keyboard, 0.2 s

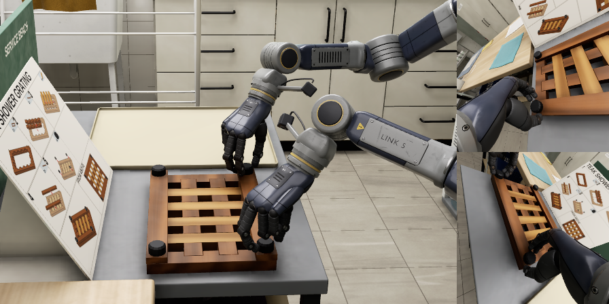R 50 616 1320, 0 100 1, -69 0 -73, 36, tips 15 22 124, 24 72 125, 6 72 125, -10 40 66, -21 39 59. L 75 612 1017, 0 100 1, 87 0 49, 36, tips 15 -21 124, 23 -73 125, 6 -72 125, -10 -40 66, -21 -39 59. Base. Camera 1545, 1 41 91, 100 -2 0

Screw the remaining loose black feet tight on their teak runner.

R> a1 q17 x5 thumb 1 4 0 index 0 -2 0 L> a1 k1 q17 x5 thumb 0 -3 0 index 0 2 0 middle 0 2 0
